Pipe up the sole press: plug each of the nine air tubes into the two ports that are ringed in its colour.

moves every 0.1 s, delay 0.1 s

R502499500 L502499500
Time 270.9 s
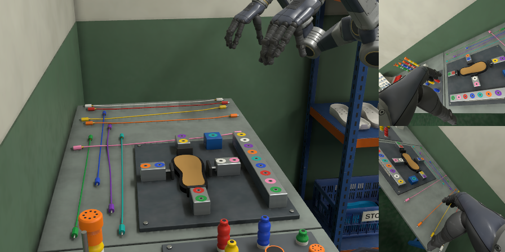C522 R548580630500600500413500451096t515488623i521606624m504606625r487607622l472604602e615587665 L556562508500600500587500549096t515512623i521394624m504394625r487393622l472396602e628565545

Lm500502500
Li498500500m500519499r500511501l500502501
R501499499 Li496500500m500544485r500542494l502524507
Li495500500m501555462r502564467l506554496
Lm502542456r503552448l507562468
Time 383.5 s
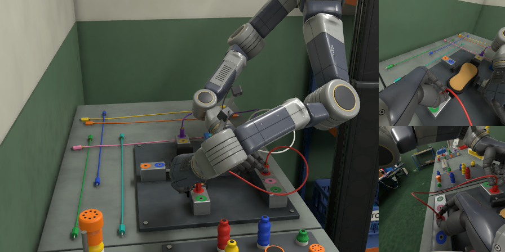C522 R547632500579560486480503402000t513538623i517560626m507545562r490543556l478542550e544572595 L505628476527577559593495464000t517463625i517444625m506456572r490459565l479461558e578582477

L501499501t499508499i499492500l500500501
L501498501t500504500
Li500499500
hold
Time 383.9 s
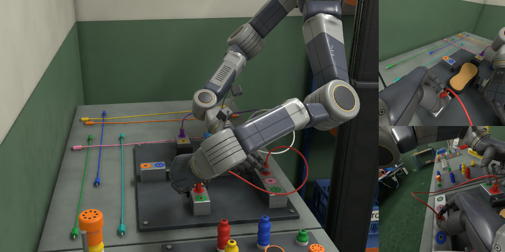C522 R547632500579560486480503402000t514538623i517559626m507545562r490543556l478542550e544572596 L505628476527577558593494465011t515472624i515435625m507456574r490459566l479461560e578582477

hold
R503504502t502516494i502480492 L501500501e501497497
R503501501t500502500i500498500
R503500501t500499500i500502500
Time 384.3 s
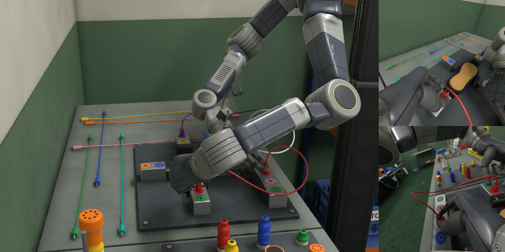C522 R547632500579560487481503402000t513537623i516559626m507545562r490543556l478542550e544572595 L505629476527577558593494465011t515472625i515435625m507456574r490459566l479461560e578582477

R501499502t500498500i501503500 L501497500
R495491503t500497499i500503499 L498490494
R488482505t501495500i500504500m500499502r500499502l500499501 L496482487
R486474505t501494501i499503500m500498507r500499504l500499503 L495474487
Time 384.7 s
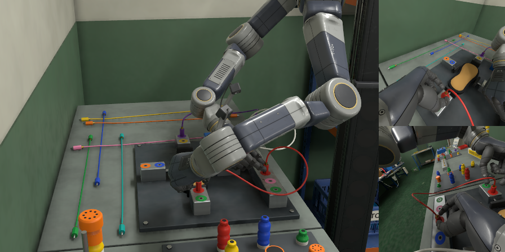C522 R545630500579560487481504402005t513534623i517563625m507545562r490543556l478542550e543572596 L504626474527577558593494465011t515472625i515435625m507456574r490459566l479461560e578581475

R489469504m500498507r500498507l501498506e485489513 L497470491
R495464503t501497501m499499507l501499504e483489514 L499468496
R500461502i499500500m499500505r500499503l501497504e484489515 L501468499
R502460501m499501504r500500502l501499503e487488513 L502468501
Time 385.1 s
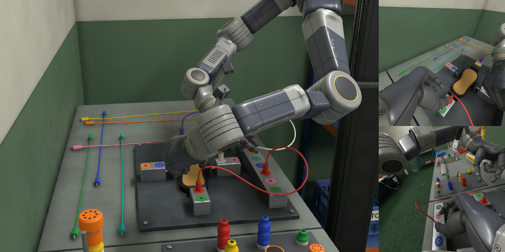C522 R541616501578561487481504402010t514529624i516566626m506543570r490541562l479540556e536568602 L503613470527577558593494464011t515472625i515435625m507456574r490459566l479461560e576576471

R502463501m500500502r500500502e489487509 L502470501
R502477501m500501502r500500502 L501482501
R501492501r500500502l500500501 L501494501
Rl500500501 L501499501
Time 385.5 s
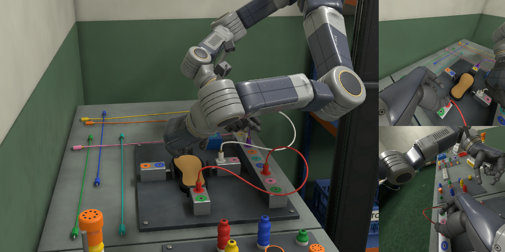C522 R541603501578561487481504402011t515528624i515566626m506543574r490541565l479539558e531564606 L503603470527577558593494465011t515472625i515435625m507456574r490459566l479461560e577573469

hold
R502499501
R502495501e501496499 L501495501e499494499
R501487501500501500500e501488499 L501487501e499486499
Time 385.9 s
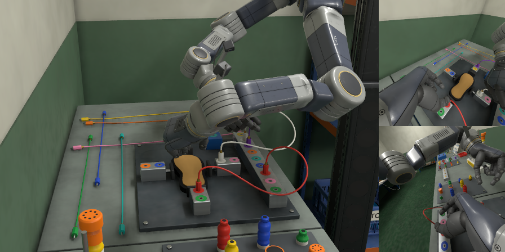C522 R541603501579560487481504402011t515528624i515566626m506544574r490541566l479539559e531563606 L503602470527577558593494464011t515472625i515435625m507456574r490459566l479461560e577572469

R501479501e500480499 L502479501e499479499
R502475502e499477499 L502474501e499477499
R502475502e499477499 L501474501e498478499
R501477501e500479498 L501477501e498479499
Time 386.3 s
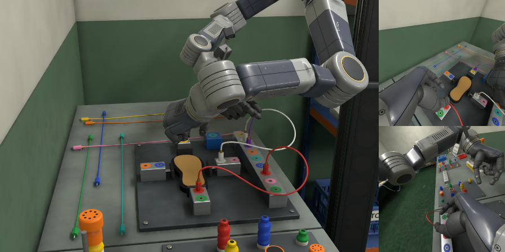C522 R541594501579560486480504402011t515528624i515566626m506544574r490541566l479539559e530556607 L503593470527577558593494465011t515472625i515435625m507456574r490459566l479461560e577566469

R501480501e501480497 L501481502e499480500
R502480501e501480497 L501480501e499479500
R502483501e502480497 L501482501e498479500
R502489501e503485496 L502489501e498484501
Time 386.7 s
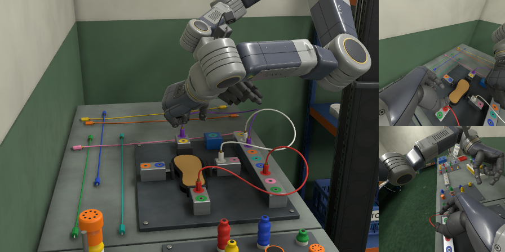C522 R541585501579560486480504402011t515528624i515566626m506544574r490541566l479539559e530547607 L503585470527577558593494465011t515472625i515435625m507456574r490459566l479461560e577557469

Re502494497
hold
hold
hold
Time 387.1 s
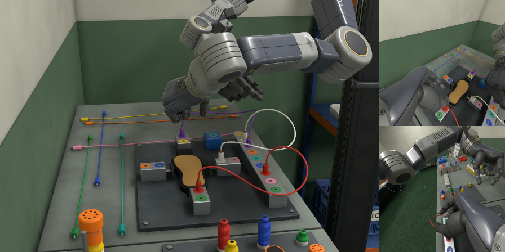C522 R541583501579560486480504402011t515528624i515566626m506544574r490541566l479539559e531544607 L503583470527577558593494465011t515472625i515435625m507456574r490459566l479461560e577553469

hold
R502499502
R503499503501500499500
R504500506503500498500
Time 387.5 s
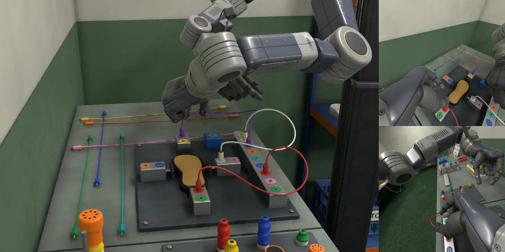C522 R541583501579560486480504402011t515528624i515566626m506544574r490541566l479539559e531544607 L503583470527577558593494465011t515472625i515435625m507456574r490459566l479461560e577553469

R506501509506500496500
R508502512509499495500
R510502515512500494500
R511503518515501493500
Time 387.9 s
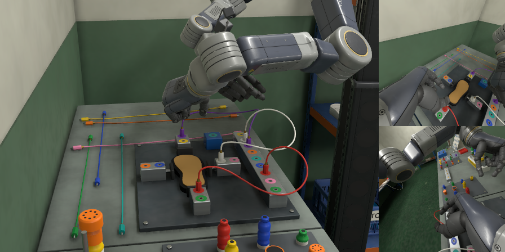C522 R544584506583555494481519404011t515528624i515566626m506544574r490541566l479539559e529543608 L503583470527577558593494465011t515472625i515435625m507456574r490459566l479461560e577553469

R513505522517501492500
R514507526520502492500
R513508530524503492500
R513509533527504493500
